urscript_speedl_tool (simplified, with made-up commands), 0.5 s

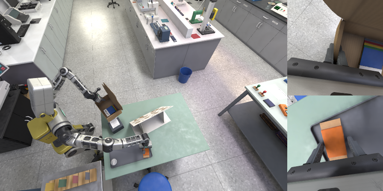R 5 1218 205, 2 96 -28, -100 0 -9, 68. L -430 1084 675, 37 88 29, 65 -2 -76, 9. Base. Camera 1241, -1 83 55, 100 1 0

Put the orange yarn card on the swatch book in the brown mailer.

right: speedl(in_tool([-0.001, 0.000, 0.003, 0.00, 0.00, 0.00]), a=5)
right: rq_move(114)
left: speedl(in_tool([0.000, 0.000, 0.000, 0.00, 0.00, 0.00]), a=5)
left: rq_move(255)
set_base([0.000, 0.000, 0.000])
